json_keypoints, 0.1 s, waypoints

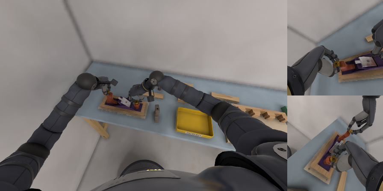R 499 -30 90, 0 -1 -100, 28 96 -1, 18, tips 15 30 124, 24 63 125, 6 63 125, -9 40 61, -21 40 55. L 564 132 141, 0 0 -100, -99 14 0, 17, tips 16 -29 124, 24 -61 126, 6 -61 125, -9 -40 60, -21 -39 54. Base. Head -9 55. Camera 122 -12 678, 57 -9 -82, -16 -99 0
{"right": {"points": [498.8, -28.9, 209.6, 493.3, -47.7, 89.7, 503.7, -11.6, 89.5], "thumb": [14.5, 30.2, 123.7], "index": [24.0, 62.9, 125.0], "middle": [6.3, 62.7, 124.9], "ring": [-9.4, 39.8, 60.8], "little": [-20.7, 40.0, 54.8]}, "left": {"points": [564.3, 131.5, 261.4, 545.5, 134.6, 141.4, 582.5, 129.5, 141.3], "thumb": [15.9, -28.8, 124.0], "index": [23.7, -61.1, 125.6], "middle": [5.5, -61.1, 125.0], "ring": [-9.5, -39.7, 60.0], "little": [-20.5, -39.2, 54.4]}, "base": [0.0, 0.0, 0.000], "head": [-0.162, 0.953]}

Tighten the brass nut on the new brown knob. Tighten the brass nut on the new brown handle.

{"right": {"points": [498.8, -29.3, 210.2, 492.9, -39.2, 90.2, 505.0, -19.3, 90.3], "thumb": [15.9, 40.9, 120.7], "index": [22.7, 57.0, 123.3], "middle": [5.9, 58.4, 123.1], "ring": [-9.4, 39.8, 58.6], "little": [-20.3, 40.1, 54.4]}, "left": {"points": [563.3, 131.9, 261.2, 552.8, 136.6, 141.2, 573.8, 127.6, 141.2], "thumb": [16.1, -39.2, 121.1], "index": [22.7, -53.9, 123.2], "middle": [5.5, -55.8, 122.8], "ring": [-9.6, -39.8, 58.5], "little": [-20.5, -39.2, 53.0]}}
